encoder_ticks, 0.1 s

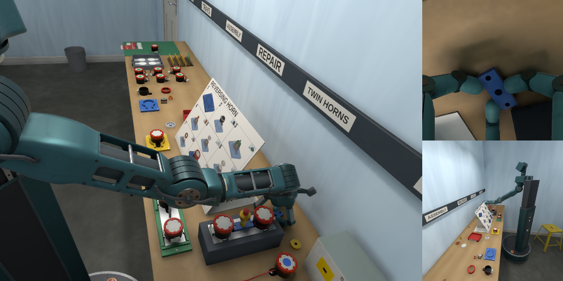R joints -46 50 36 31 -59 126, 463 460 -3, 1 0 -100, -1 -100 0, 27, tips 0 -21 135, 21 12 135, -17 10 135. Torso joints 654. Base. Camera 484 -122 685, -33 72 -60, 88 47 8
1530,2621,2460,2403,1372,3483,27,0,-21,135,21,12,135,-17,10,135,654,0,0,2048

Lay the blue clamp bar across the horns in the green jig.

1530,2610,2516,2391,1333,3509,12,0,-18,133,13,7,132,-12,7,132,654,0,0,2048
